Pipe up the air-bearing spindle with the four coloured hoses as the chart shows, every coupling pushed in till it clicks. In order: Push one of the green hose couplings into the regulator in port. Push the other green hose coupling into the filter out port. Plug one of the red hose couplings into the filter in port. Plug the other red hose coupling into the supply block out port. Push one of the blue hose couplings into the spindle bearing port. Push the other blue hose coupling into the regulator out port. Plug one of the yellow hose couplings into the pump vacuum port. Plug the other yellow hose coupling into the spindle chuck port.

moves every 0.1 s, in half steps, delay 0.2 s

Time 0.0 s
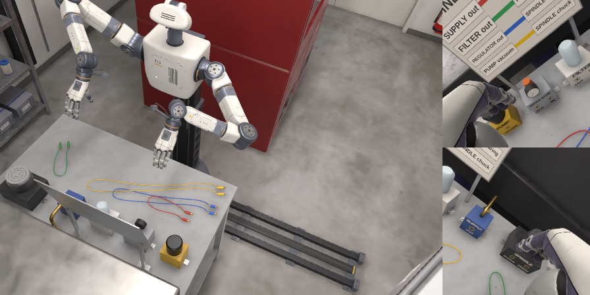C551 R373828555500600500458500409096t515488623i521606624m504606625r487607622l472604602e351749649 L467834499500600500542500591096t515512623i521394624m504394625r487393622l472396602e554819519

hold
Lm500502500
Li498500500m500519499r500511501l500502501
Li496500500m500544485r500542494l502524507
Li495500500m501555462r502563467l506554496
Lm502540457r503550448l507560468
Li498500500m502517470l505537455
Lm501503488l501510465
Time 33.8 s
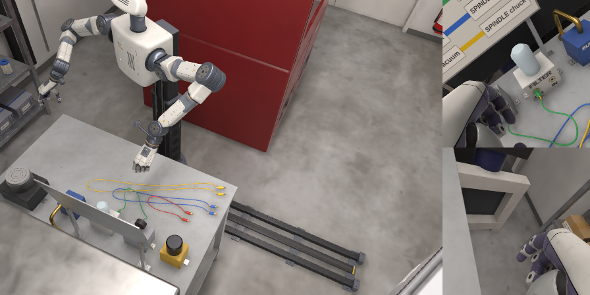C551 R305889618506599487410500457048t515504624i515590625m506543574r490540566l478539560e321841719 L442865502492600504548500588014t518473607i517432608m507456575r490460566l478461560e514760544

B490532550
B490538559
B490543567
B490549574
B492552577
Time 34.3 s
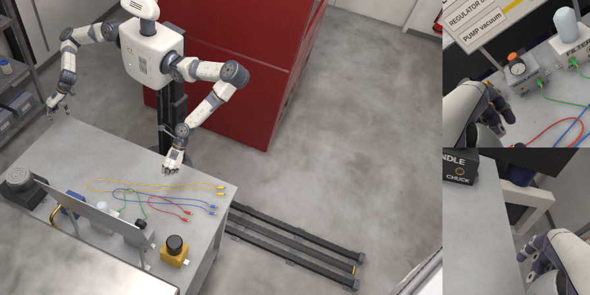C551 R325889593508599488417500444048t515504624i515590625m506543574r490540566l478539560e325841695 L478865499491600503534500594014t518473607i517432608m507456575r490460566l478461560e542760551

B496555580
B499556582
B502557583
B505556581
B508552577
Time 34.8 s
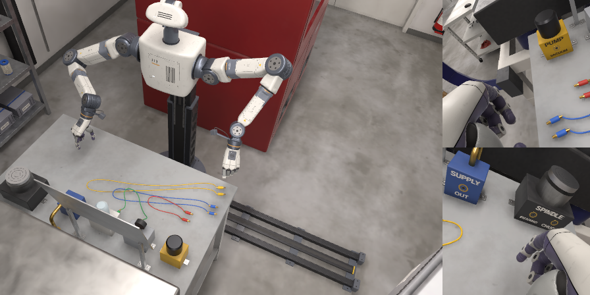C551 R370889549511599491436500423048t515504624i515590625m506543574r490540566l478539560e342841647 L543865502491600500506500600014t518473607i517432608m507456575r490460566l478461560e591760570

B510548573
B512543567
B513538560
B512531550
B510525541
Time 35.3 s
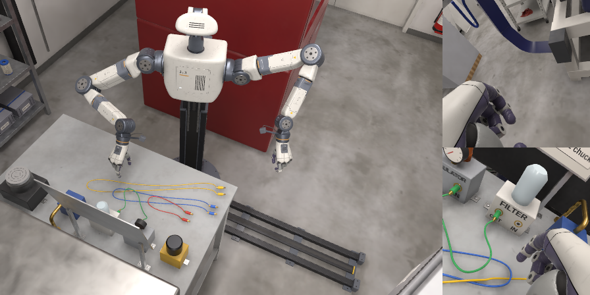C551 R423889513513599495460500409048t515504624i515590625m506543574r490540566l478539560e368841599 L602865514491600498479500598014t518473607i517432608m507456575r490460566l478461560e629760593

B508517531
B506510520
hold
hold
hold
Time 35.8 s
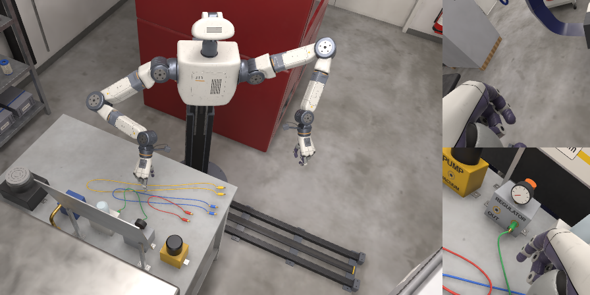C551 R451889498513599496473500404048t515504624i515590625m506543574r490540566l478539560e384841576 L628865524491600497465500594014t518473607i517432608m507456575r490460566l478461560e643760606

hold
hold
hold
hold
hold
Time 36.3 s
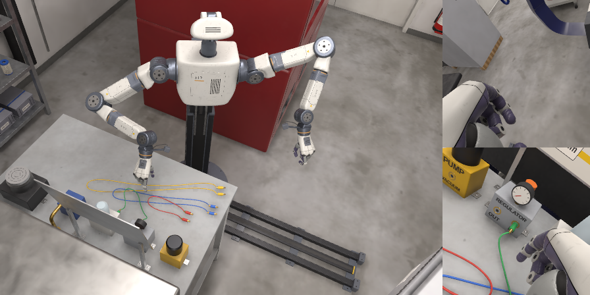C551 R450889498514599496473500404048t515504624i515590625m506543574r490540566l478539560e384841576 L627865524492600497465500594014t518473607i517432608m507456575r490460566l478461560e643760606

hold
hold
hold
hold
R517506489
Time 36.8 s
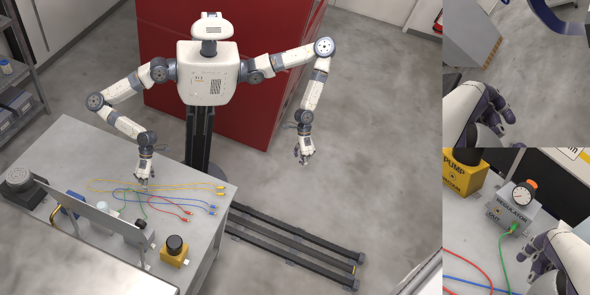C551 R450889498514599496473500404048t515504624i515590625m506543574r490540566l478539560e384841576 L628865524492600497465500594014t518473607i517432608m507456575r490460566l478461560e644760606

R536512477
R567524456501502498500
R590532438499504497500
R608540428499506497500
R613544426499506497500
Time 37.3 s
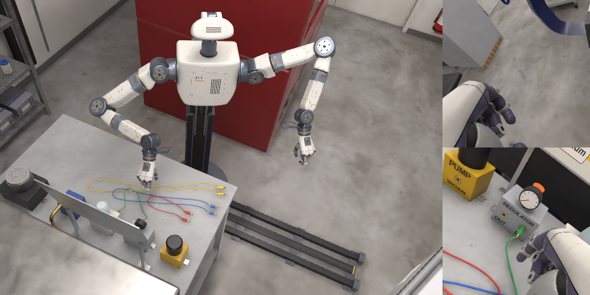C551 R456891494514599496472500404048t515504624i515590625m506543574r490540566l478539560e390848572 L628865524492600497465500594014t518473607i517432608m507456575r490460566l478461560e644760606

R608544430499506497500e608550434
R594544438
R569538454496504499500
R544530471498502499500
R520516486
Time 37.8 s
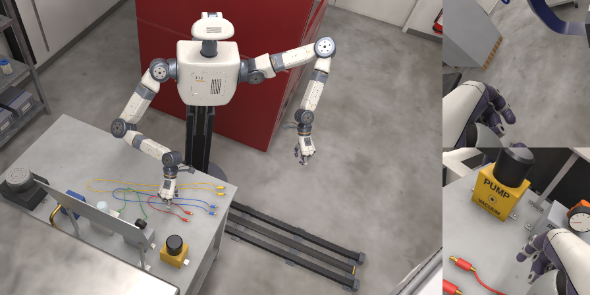C551 R481901478516599495468501405048t515504624i515590625m506543574r490540566l478539560e416863556 L628865524492600497465500594014t518473607i517432608m507456575r490460566l478461560e644760606

hold
R500502500
hold
hold
R506506483
